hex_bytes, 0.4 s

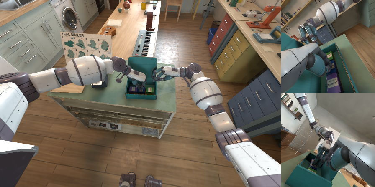R 100 579 528, -73 68 5, -68 -73 4, 0, tips 18 53 150, 32 60 154, 6 63 154. L -2 648 509, 7 100 1, -99 7 -9, 0, tips 20 -54 151, 31 -63 154, 6 -61 153. Base. Head 8 55. Camera 1504, 0 82 57, 100 0 0

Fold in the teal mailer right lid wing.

6538BD87C800800800FFF7F27A482480783A81A7FD81B808800800800800800800FFF800800800800800800800800800800800800800800
